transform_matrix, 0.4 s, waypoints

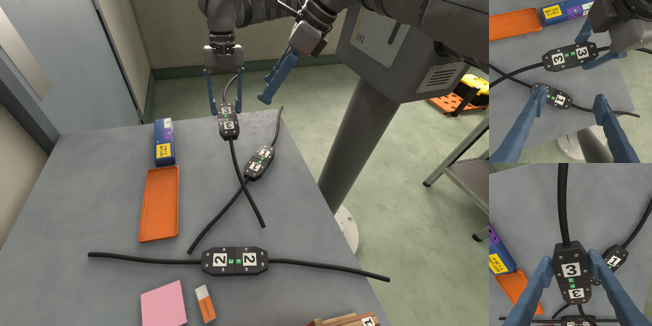R 509 -25 129, 4 18 -98, -99 11 -2, 53. L 415 61 228, 38 -22 -90, -50 -87 0, 73. Camera 612 532 507, -19 -65 -74, -96 27 1
right matrix: -0.100 -0.994 0.039 0.509 -0.978 0.105 0.178 -0.025 -0.181 -0.020 -0.983 0.129; gripper: 0.053
left matrix: 0.780 -0.496 0.381 0.415 -0.444 -0.868 -0.223 0.061 0.441 0.005 -0.897 0.228; gripper: 0.073

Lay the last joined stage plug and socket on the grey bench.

right matrix: -0.530 -0.836 0.145 0.495 -0.811 0.549 0.203 -0.014 -0.249 -0.010 -0.968 0.094; gripper: 0.044
left matrix: 0.780 -0.496 0.381 0.415 -0.444 -0.868 -0.222 0.061 0.441 0.004 -0.897 0.228
